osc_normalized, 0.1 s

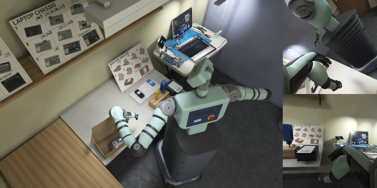R 319 -229 100, 10 74 -67, 97 8 23, 54, tips 13 6 105, 18 73 105, 4 73 105. L 125 436 197, 5 -7 -100, -12 99 -8, 55, tips 13 -5 104, 18 -73 105, 3 -73 106. Base. Camera -645 592 1597, 57 -16 -81, -27 -96 1

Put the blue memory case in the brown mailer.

[0.000, 0.000, 0.000, 0.000, 0.000, 0.000, -0.36, 0.000, 0.000, 0.000, 0.000, 0.000, 0.000, 0.000, 0.000, 0.000, 0.136, -0.121, 0.026, -0.023, -0.001, -0.007, -0.36, 0.000, 0.000, 0.000, 0.000, 0.000, 0.000, 0.000, 0.000, 0.000, 0.000, 0.000, 0.000]
